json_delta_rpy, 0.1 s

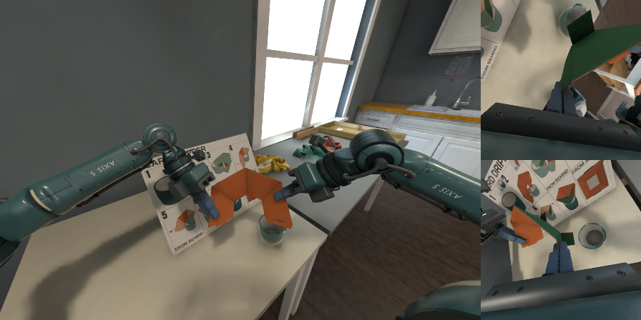R 392 -207 1020, 47 49 -73, 26 -87 -42, 1. L 411 -38 989, -36 -44 -83, -59 -58 56, 1. Base. Camera 117 -25 1285, 85 -24 -46, -27 -96 0

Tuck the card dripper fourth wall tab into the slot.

{"right": {"position": {"x": -0.3, "y": -1.4, "z": -0.2}, "rotation": {"roll": 0.8, "pitch": 1.6, "yaw": -3.7}, "grip": 0.00}, "left": {"position": {"x": -1.4, "y": -7.0, "z": 1.3}, "rotation": {"roll": 0.7, "pitch": 2.6, "yaw": 3.0}, "grip": 0.00}}
